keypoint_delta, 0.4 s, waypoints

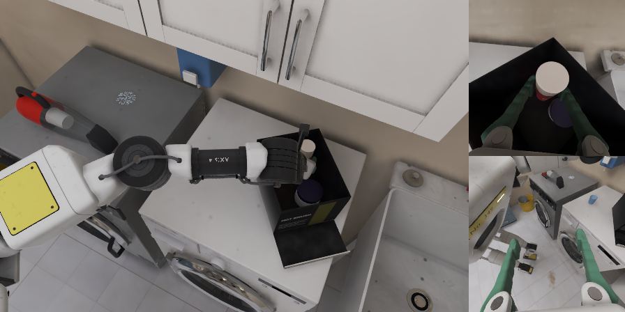R -125 635 -90, -45 59 67, 79 -9 61, 124. L 227 819 522, 37 72 58, 84 0 -54, 44. Camera 1804, 2 84 54, 100 -2 0

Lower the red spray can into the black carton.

R499500500 L501527502492499505509499494
